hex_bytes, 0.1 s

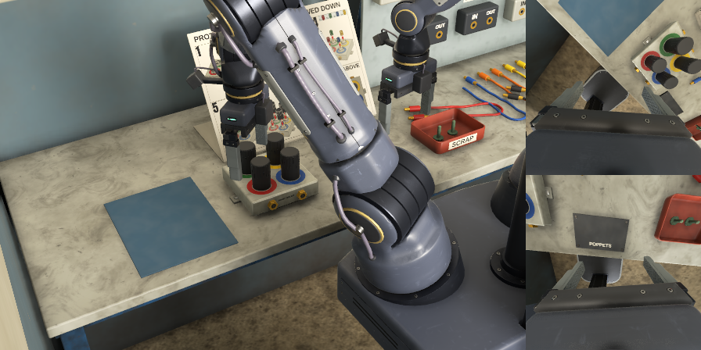R 254 706 1192, 0 100 0, 79 0 61, 110. L -60 661 1011, 0 100 0, 37 0 93, 110. Base. Camera 860, -3 57 82, 100 5 0

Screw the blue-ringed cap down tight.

done
